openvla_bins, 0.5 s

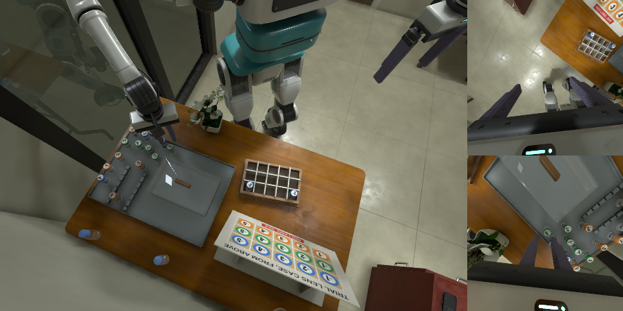R -229 -58 834, 0 37 93, -96 27 -11, 32. L 421 -217 597, -1 37 93, -93 35 -15, 128. Base. Camera 852, 1 -37 -93

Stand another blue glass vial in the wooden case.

107 126 145 129 126 123 63 128 128 128 128 128 128 255 128 128 128
